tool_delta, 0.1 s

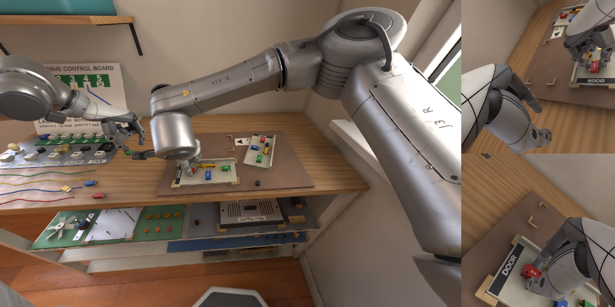R -134 379 352, 0 100 1, -9 -1 100, 7, tips 16 35 135, 17 66 136, 7 49 68, -11 46 60. L -304 297 378, 0 100 0, -68 0 -73, 15, tips 15 -28 134, 16 -73 135, 7 -47 80, -11 -43 71. Camera 416, 0 66 75, 100 0 0

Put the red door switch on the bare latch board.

R500500501500500500501t500499500i500501500m500500500r500500500 L500500500500500500499t500499500i500500500m500500500r500500500
